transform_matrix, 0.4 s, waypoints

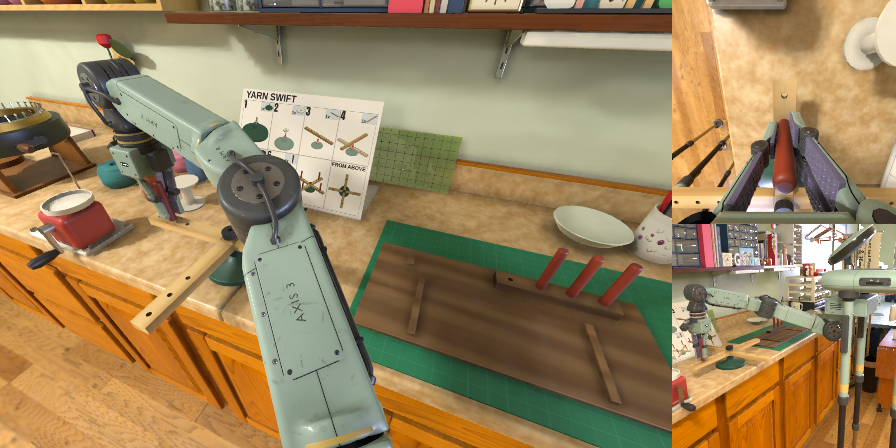R 567 562 105, 0 0 -100, 100 1 0, 14. Base. Camera 236 33 447, 74 30 -61, 38 -93 0
matrix: -0.007 1.000 -0.001 0.567 1.000 0.007 0.000 0.562 0.000 -0.001 -1.000 0.105; gripper: 0.014
base: 0.000 0.000 0.000

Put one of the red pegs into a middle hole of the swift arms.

matrix: -0.007 1.000 -0.002 0.567 1.000 0.007 0.000 0.562 0.000 -0.002 -1.000 0.103; gripper: 0.040
